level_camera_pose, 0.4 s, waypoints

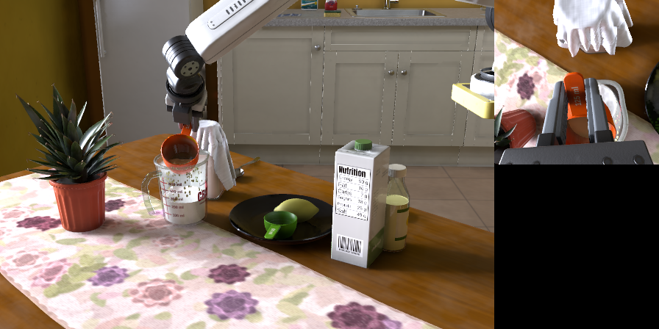R -118 316 1115, -4 79 61, 97 16 -15, 16. Camera 1265, 0 34 94, 100 1 0
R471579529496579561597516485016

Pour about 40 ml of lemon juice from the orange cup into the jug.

R470576532497593537598510481000
